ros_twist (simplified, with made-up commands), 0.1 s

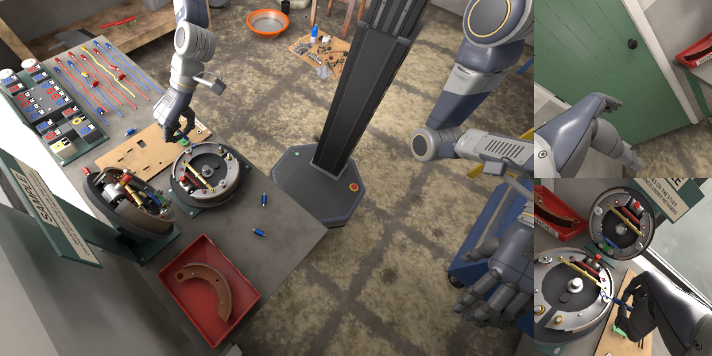R 488 -284 97, 0 0 -100, 99 -14 0, 0, tips 18 36 106, 19 56 108, 7 45 63, -10 43 56, -22 42 51. L 443 404 163, 29 0 -96, -96 0 -29, 96, tips 15 12 123, 21 -106 124, 4 -106 125, -13 -107 122, -28 -104 102. Base. Camera 700 138 640, -40 -27 -88, -59 81 2

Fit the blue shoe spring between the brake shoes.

right_twist: {linear: {x: -0.048, y: 0.214, z: -0.007}, angular: {x: 0.00, y: 0.00, z: 0.00}}
right_gripper: {position: 0.000}
right_thumb: {thumb_x: 0.000, thumb_y: 0.000, thumb_z: 0.000}
right_index: {index_x: 0.000, index_y: 0.000, index_z: 0.000}
right_middle: {middle_x: 0.000, middle_y: 0.000, middle_z: 0.000}
right_ring: {ring_x: 0.000, ring_y: 0.000, ring_z: 0.000}
right_little: {little_x: 0.000, little_y: 0.000, little_z: 0.000}
left_twist: {linear: {x: 0.000, y: 0.000, z: 0.000}, angular: {x: 0.00, y: 0.00, z: 0.00}}
left_gripper: {position: 0.096}
left_thumb: {thumb_x: 0.000, thumb_y: 0.000, thumb_z: 0.000}
left_index: {index_x: 0.000, index_y: 0.000, index_z: 0.000}
left_middle: {middle_x: 0.000, middle_y: 0.000, middle_z: 0.000}
left_ring: {ring_x: 0.000, ring_y: 0.000, ring_z: 0.000}
left_little: {little_x: 0.000, little_y: 0.000, little_z: 0.000}
cmd_vel: {linear: {x: 0.000, y: 0.000}, angular: {z: 0.00}}
